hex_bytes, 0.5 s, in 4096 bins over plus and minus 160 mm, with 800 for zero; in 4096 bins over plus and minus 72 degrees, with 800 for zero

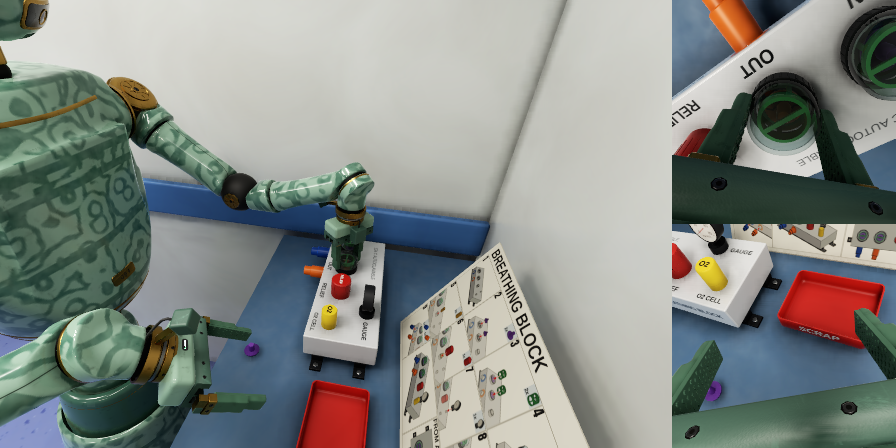R -109 459 314, 77 56 31, 37 1 -93, 110. L 54 520 658, 1 100 0, 82 0 57, 53. Camera 1474, 3 53 84, 100 -5 0

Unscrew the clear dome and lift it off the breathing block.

8007FF8018008008000008088097F77FA80015C9C2
